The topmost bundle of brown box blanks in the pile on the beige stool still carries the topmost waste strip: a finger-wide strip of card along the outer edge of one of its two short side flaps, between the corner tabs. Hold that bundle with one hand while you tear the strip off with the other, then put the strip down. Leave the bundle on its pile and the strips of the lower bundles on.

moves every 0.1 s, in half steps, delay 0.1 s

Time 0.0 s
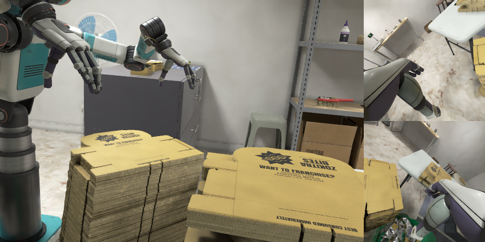C515 R443533421500600500599500484093t515490622i521603619m504605623r487605619l472601598e347521407 L498547543500600500401500516093t515510622i521397619m504395623r487394619l472398598e449532619

hold
Lm500501500
L500498500i498500500m500515501r500508502l500502501
Li496500500m500539494r500536501l501519507
Li495500500m501558477r501558485l504543503
Lm502551466r503561464l509560482
Lm502530470r504539462l509548468
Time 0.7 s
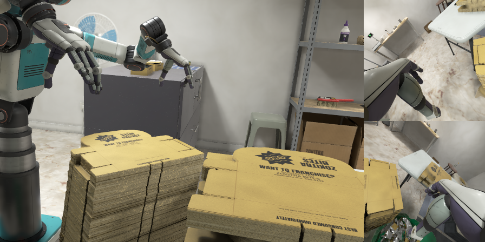C515 R443533421500600500599500484093t515490622i521603619m504605623r487605619l472601598e347521407 L498547543500600500401500516075t515510622i517397619m505445611r487442615l474429605e449532619

Lm501511484r503516472
Lm501503493l503508483
hold
R498500503500498500500 L497500501497502498500t500496500i499503501m500500499r500501497
R498506508501496498500 L497500501494506494500t500492500i499506502l501500499
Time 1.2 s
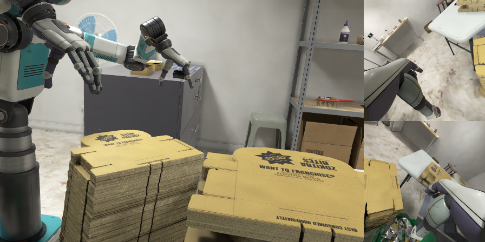C515 R443533421500600500599500484093t515490622i521603619m504605623r487605619l472601598e347521407 L498547543500600500401500517065t515510622i516397619m506464587r491468580l481468572e449532619

R501514514499494497500 L498502499489510491500t500490500i499509503
R504522518500490496500 L500504500483514489500t500489500i500510503r500500499
R504532525501486494500 L500504500479518484500t500489500i500510502
R505540532501482494500 L498504499476520482500t500495500i500505501m500500499
R506544535501480494500 L498506499475520484500t501483499i501517501m500501496r500501497l501501497
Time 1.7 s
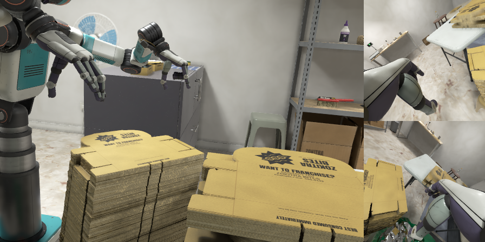C515 R444540426504600501600496493093t515490622i521603619m504605623r487605619l472601598e346527408 L499548542510598485405514528043t515495622i515410622m506463587r491469578l482468571e444536627

R506546538499480493500 L500506500475520484500t500501500i500501500m500501500r500500499l501500500
R506546538500480491500 L500504500476522482500t499500500i499500500m500500501l500500501
R506546538502478492500 L500504500476522482500t499504500i499495500r500499501
R506548538502478492500 L498506499476520482500
R506548538500480491500 L498506499476520482500
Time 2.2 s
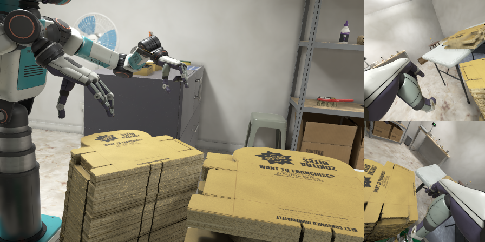C515 R446553436510599503599490514093t515490622i521603619m504605623r487605619l472601598e344538411 L499549541520589459416537540037t515491622i515414623m506464586r492468578l481468570e434543638

R506546535500480491500 L500506500476522482500
R506544535501480494500 L501506498475522484500
R506540531501482494500 L501506498476520485500
R504532525501486494500 L501506498478518486500
R503524520500490496500 L501504498482516488500
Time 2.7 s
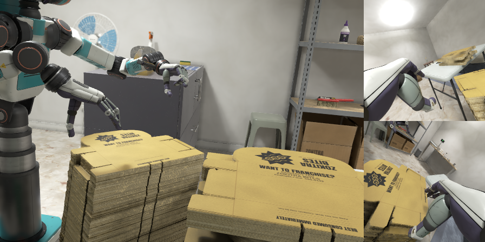C515 R448565446516598506593483531093t515490622i521603619m504605623r487605619l472601598e343546414 L499551539523574437433559545037t515491622i515414623m506464586r492468578l481468571e425546645

R502516513499492497500 L503502499487510490500e502474513
R501510507 L502500501492506493500
hold
hold
R500498500
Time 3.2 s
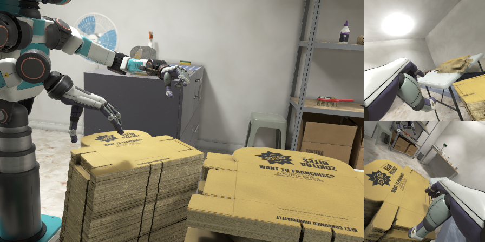C515 R448568448518598506592481535093t515490622i521603619m504605623r487605619l472601598e343548415 L500551539523567429440567544037t515491622i515414623m506464586r492468578l481468571e425541648

hold
hold
R500498500 L498498499
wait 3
R499498502 L498498499
R499496502e500498496 Le500512500
Re501502494 Le502518501
Re503510495 L500498500e503520502
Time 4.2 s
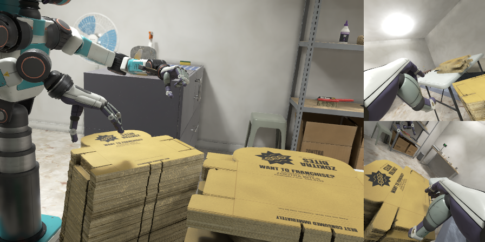C515 R449568449518598506592481535093t515490622i521603619m504605623r487605619l472601598e343548415 L499551539523567429440567544037t515491622i515414623m506464586r492468578l481468571e425543648

Re506516494 Le505520503
R498496499e508518493 Le507524504
Re508520493 L500496500e510528503
Re511522492 Le510530503
Re511524492 Le511530504
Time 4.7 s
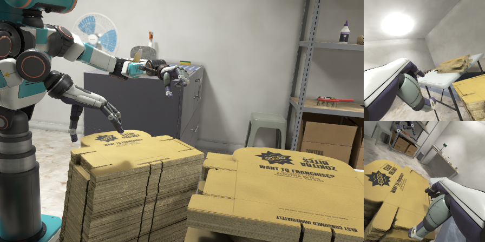C515 R448568448518598506592481535093t515490622i521603619m504605623r487605619l472601598e345552413 L499551539523567429440567544037t515491622i515414623m506464586r492468578l481468571e427549649

Re512524491 Le511530504
Re514524492 Le514530503
R499498502e514526492 Le514530503
Re514526492 Le514528503
R500500500e514524492 L498500499e515528502
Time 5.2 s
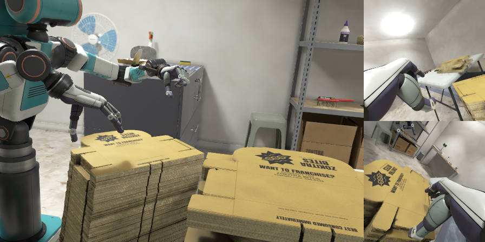C515 R448568448518598506592481535093t515490622i521603619m504605623r487605619l472601598e348559411 L499551539523567429440567544037t515491622i515414623m506464586r492468578l481468571e431558649

Re514524492 Le515528502
Re513520493 Le513524501
Re510516494 L499498502e511520501
R500500500e507512495 L499500502e508514502
Re504508497 Le506510501
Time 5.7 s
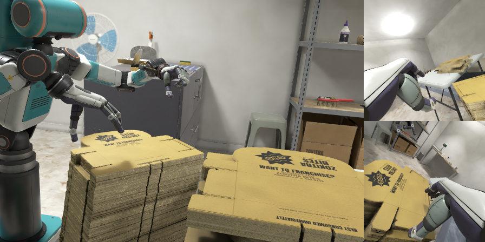C515 R449568448518598506592481535093t515490622i521603619m504605623r487605619l472601598e352565409 L499551539523567429440567544037t515491622i515414623m506464586r492468578l481468571e435564649

hold
hold
hold
hold
hold
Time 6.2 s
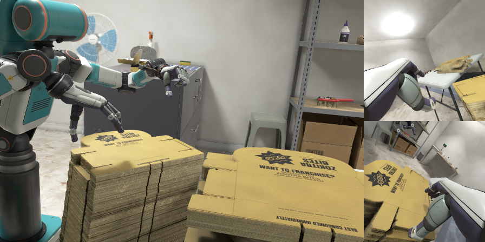C515 R449568448518598506592481535093t515490622i521603619m504605623r487605619l472601598e353566409 L499551539523567429440567544037t515491622i515414623m506464586r492468578l481468571e435566649

hold
R499514502 L502506497497502498500
R501530503 L505514491493506496500
R505546503503498499500 L508524486488510493500
R505556503 L510532483483514489500
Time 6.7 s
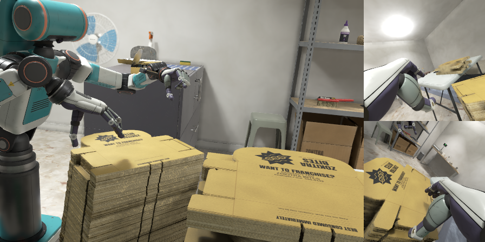C515 R449573449518598507592481536093t515490622i521603619m504605623r487605619l472602598e352568409 L500553537522564426443570543037t515491622i515414623m506464586r492468578l481468571e435567649

R503550502500500500500 L511536481484514487500e502532485
R501536503 L512534482483514489500e499568465
R504524505 L513538480482514488500e493606439
R510514508 L514542478481516485500e486626414
R513504510 L515544476479518484500e482620396
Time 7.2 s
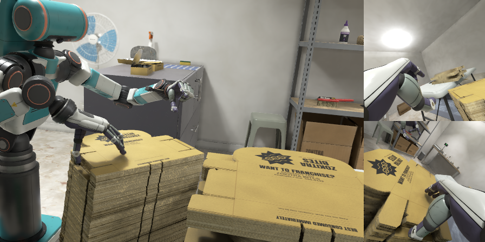C515 R450584450518598508591481536093t515490622i521603619m504605623r487605619l472601598e350574412 L503563531517549414457582538037t515491622i515414623m506464586r492468578l481468571e435582641

R517498511 L514544476477518483500e484598393
R516498513 L514544476477518483500
R517498514 L516546475479518484500
R517498514t502506501 L516546475479518484500
R517498514t503507502 L516546475479518484500
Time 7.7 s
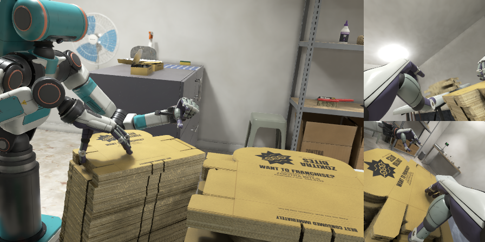C515 R454584453517598507591481536093t513485621i521603619m504605623r487605619l472601598e353568409 L507575524506527404476594525037t515491622i515414623m506464586r492468578l481468571e432607612

R514500512t504508502 L516542472481518485500
R508502507t504509502 L514542471481516485500
R501504503501500503500t505511502 L509538468483516486500
R498510499498502508500t505512502 L504530463485514490500
R497514498497502510500 L499522461487512490500
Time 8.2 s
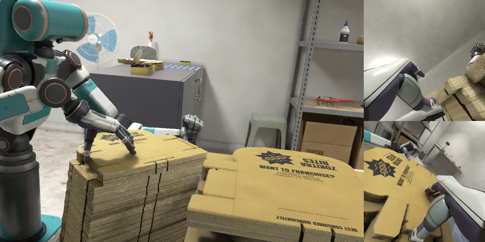C515 R456584454515599506592484536093t513487621i521603619m504605623r487605619l472601598e356563408 L510585516493508401493599509037t515491622i515414623m506464586r492468578l481468571e438606590

R497518498497500510500t505510502 L493518459489510491500
R497526498496500511500t505509502 L494514462492508493500
R497532501m499496502 L495512468494506494500
R497536501499502511500m499495502 L499508477497504498500
Rm499494503 L501506489498502499500
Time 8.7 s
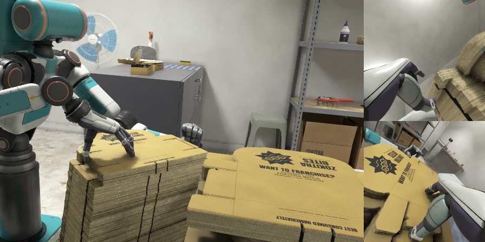C515 R455585453513599503592487537093t515490622i521604619m505609621r487605619l472601598e356559406 L508588506485499401500600499037t515491622i515414623m506464586r492468578l481468571e444599577

Rm498492503
Rm498491504 L503502499
Rm498490504
Rm498489504 L501502494502500501500t500497500i500504500
Rm498488504 L498502487t500495500i500506500
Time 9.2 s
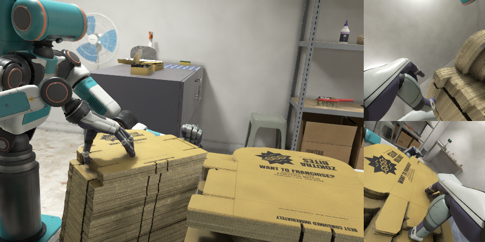C515 R455585453514599503592486536093t515490622i521604619m505610622r488606619l472601598e356560407 L507589505485499401500600499037t515491622i515414623m506464586r492468578l481468571e445598575

Rm498487504 L494502483
Rt504509502 L491502479502498501500t500498500i500506500
Rm497486503 L491502479i500507500
R496534500499500518500m497485503 L490502481t500499500
Rt504510502m497484503 L494504485t500497500i500505500e494506503
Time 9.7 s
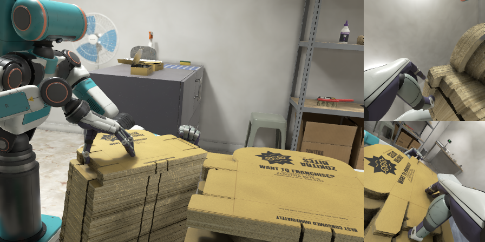C515 R456585453514599504592486536093t515489622i521604619m505609622r488606619l472601598e356561407 L505589500486500401500600500027t515486622i515424623m506464587r492468578l481468571e442601574

L499502493t501496500
Rm498483504 Li500503500
Lt500497500i500503500
Rt503511502m498482504 Lt500497500
Rm498481504 Lt500496500i500503500
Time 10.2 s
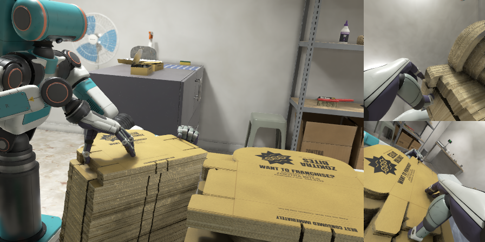C515 R456585453514599504592486537093t515489622i521604619m504609622r488606619l472601598e356561407 L504589499486500401500600500020t515482622i515429623m506464587r492468578l481468571e442602574

Rm498480504 Lt500495500
Lt500495500i500503500
Rm497479504 Lt500495500i500503500
Rt503511503m497478504 Lt500495500i500503500
Lt500495500i500499500
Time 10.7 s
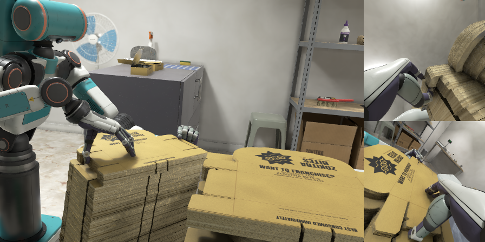C515 R456585453514599504592486537093t515489622i521604619m504609622r488606619l472601598e356561407 L504589499486500401500600500012t515475622i515432623m506464587r492468578l481468571e442602574

Rm498477503 Lt500499500i500502500
Rm498477503 Lt501485495i502516496m500501498r500501498l501500498
Rm498476503 L505506498t503472488i505531490m500502496r500501496l502501496
Lt504463482i507539484m500502496
Rt503512502m498475503 L507506499t504465483m500502496r500501496l502501496
Li507539483m500502496r500501496l502500496
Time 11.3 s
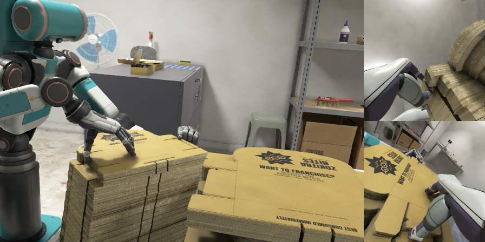C515 R456585454514599504592486537093t515488622i521604619m504608622r488606619l472601598e356560407 L504589499485500401500600500007t516471621i516434623m506466583r492469575l483469567e442601574

Lm500501496r500501496l501501496
Rm499474503 Lm500501496r500501496l501501496
Rm499473503 L508504502m501501496r500501496l501501496
L513504505m501501496r500501496
Rt503511503m499472503 L517506510m500501496r500501496
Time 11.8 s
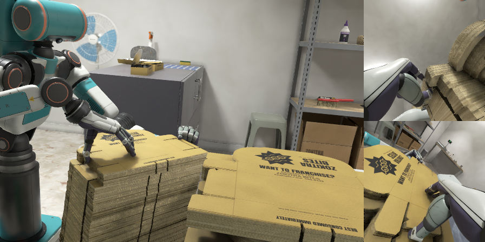C515 R456585454514599504592485537093t515488621i521604619m504608622r488606619l472601598e356560407 L504589499485500401500600500006t517472622i516434623m507467577r492471570l484470560e442601574

L520506513t502466483m500501496r500501496l500499499
Rm499471502 L524506515
Rm499471502 L520502513m500500497r500500496l500499499
Rm499471502 L517500510
L522502514
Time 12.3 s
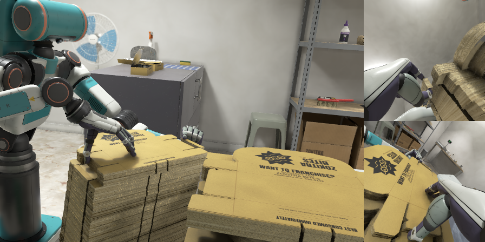C515 R456585454514599504592485537093t515487621i521604619m504607622r488606619l472601598e356560407 L508589502486500401500600500005t516472622i516435623m507468572r492472566l483470558e446597574

L521494512504500497500m500499498r499499497l500499500
Rt503512502m499470502 L513480505510500490500
L508468502514500483500
L504458500517500477500
Rm499469502 L503462499516500479500
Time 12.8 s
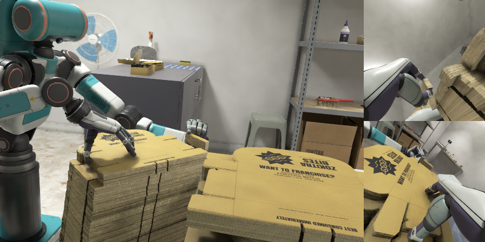C515 R456585454514599504592485537093t515487621i521604619m504607622r488606619l472601598e356560407 L512584505486509401510599508006t516472622i516435623m507467570r492471564l483469556e450593576

L503474499512502486500
Rm499468502 L504486500507500492500
hold
hold
Rm499467502
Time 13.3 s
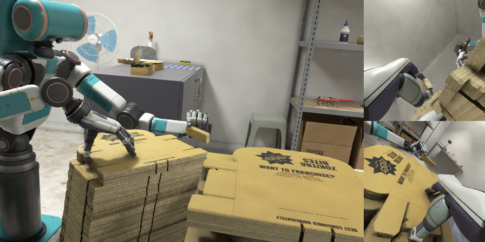C515 R456585454514599504592485537093t515487621i521604619m504607622r488606619l472601598e356560407 L512579505487518403520597516006t516472622i516435623m507467570r492471564l483469556e452591579

hold
L499500497503500499500t503470487i506533488
L497496496506502494500t502474489i504529490
L496490495510502487500t502477491i505526492r500500499
Rt502512503 L491484491515500481500t501479492i503525493
L487482490520500477500t503481493i498523493
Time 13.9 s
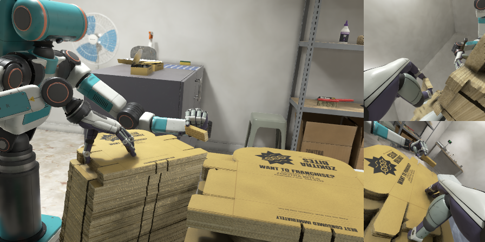C515 R456585454514599504592485537093t515487621i521604619m504607622r488606619l472601598e356560407 L511577504488523403525595519006t515472622i521434623m507467570r492471564l483469556e452590580

L487480490522500473500i497522493e510486528
L485480490522502473500t506480493i502519495e512482527
L484478487522502473500
Rm499467501 L484482487522500473500t503481494i503518495
L482486488520500472500t501482494
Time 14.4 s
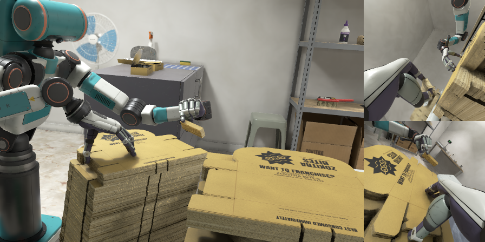C515 R456585454514599504592485537093t515487621i521604619m504607623r488606619l472601598e356560407 L507572502495544410547580537007t517473622i515435623m507467570r492471564l483469556e455587587

L479490484520502472500
Rm500467501 L477496480522502473500
L472500480522500473500
L469504478522500473500
L470508476522502473500
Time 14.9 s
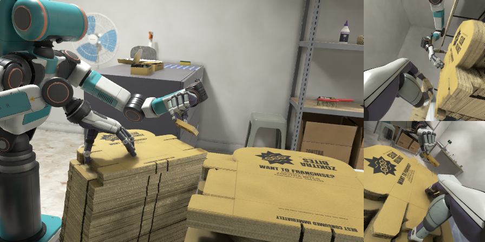C515 R456585454514599504592485537093t515487621i521604619m504606622r488606619l472601598e356560407 L500570498509561421566556550007t517473622i516435623m507467570r492471564l483469556e457583591

L468512475522502473500
L468512475522500473500
L466512474522500473500e510480508
L468512475521502475500
L469512478520502477500
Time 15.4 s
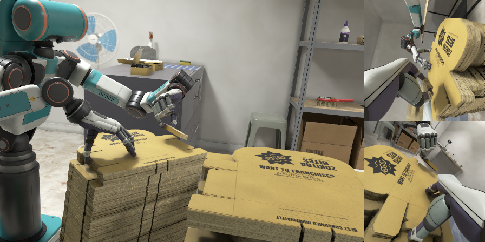C515 R456585454514599504592485537093t515487621i521604619m504606622r488606619l472601598e356560407 L491573492527571435577525559007t516473622i516435623m507467570r492471564l483469556e459579593

Rt502513502 L474516481516502479500
L481520485510500485500
L488524489508500490500
L493528492
L495530493504502497500
